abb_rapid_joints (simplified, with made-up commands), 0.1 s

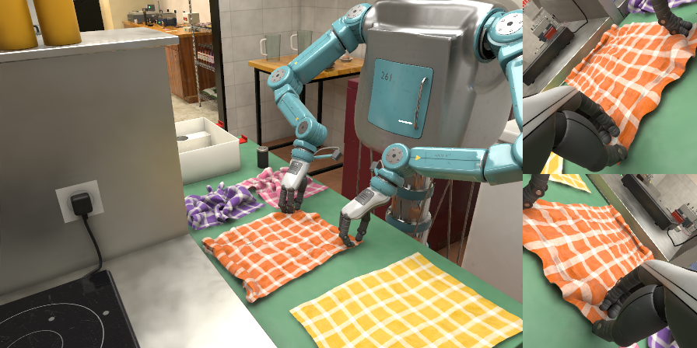R joints 54 28 -91 100 15 -60 69, 435 -51 15, 0 0 -100, 94 35 0, 14, tips 15 32 124, 21 61 126, 4 61 125. L joints 46 44 -88 115 7 -68 81, 395 150 16, 0 0 -100, -100 10 0, 13, tips 16 -33 125, 21 -61 126, 4 -61 125. Torso joints 387. Base. Camera 1001 750 601, -45 -78 -44, -86 51 -3
T_ROB_R: MoveAbsJ [53.6,28.2,-90.6,100.3,15.4,-60.4,69.3], v10, fine, tool0;
T_ROB_R: g_MoveTo 14.2;
T_ROB_R: Set_thumb [15.3,32.2,124.5];
T_ROB_R: Set_index [21.0,61.4,125.6];
T_ROB_R: Set_middle [4.2,61.3,125.1];
T_ROB_L: MoveAbsJ [46.2,43.8,-87.8,114.7,7.2,-67.7,81.5], v10, fine, tool0;
T_ROB_L: g_MoveTo 12.9;
T_ROB_L: Set_thumb [15.5,-33.2,124.5];
T_ROB_L: Set_index [20.8,-60.9,125.7];
T_ROB_L: Set_middle [3.9,-61.4,125.5];
Set_torso [386.9];
Set_base [0.0,0.0,0.0];

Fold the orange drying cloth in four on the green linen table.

T_ROB_R: MoveAbsJ [52.0,28.5,-90.5,102.8,13.5,-63.5,71.4], v100, fine, tool0;
T_ROB_R: g_MoveTo 13.9;
T_ROB_R: Set_thumb [15.3,32.0,124.1];
T_ROB_R: Set_index [21.1,61.0,125.8];
T_ROB_R: Set_middle [4.2,60.9,125.5];
T_ROB_L: MoveAbsJ [45.3,45.0,-88.1,115.9,6.1,-67.3,81.7], v50, fine, tool0;
T_ROB_L: g_MoveTo 13.4;
T_ROB_L: Set_thumb [14.5,-32.2,124.5];
T_ROB_L: Set_index [20.7,-60.4,125.4];
T_ROB_L: Set_middle [3.9,-61.3,125.5];
Set_base [0.0,-0.1,0.0];
